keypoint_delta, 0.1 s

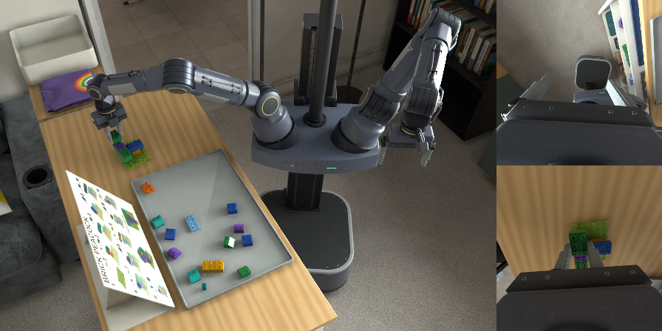R -500 1253 1265, 0 100 0, 83 0 56, 30. L 425 1038 936, 0 100 0, -100 0 7, 110. Base. Camera 1348, -1 75 66, 100 1 0

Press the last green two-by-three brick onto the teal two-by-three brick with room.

R500504500526500516475500483 L500500500500500500500500500 B500500500
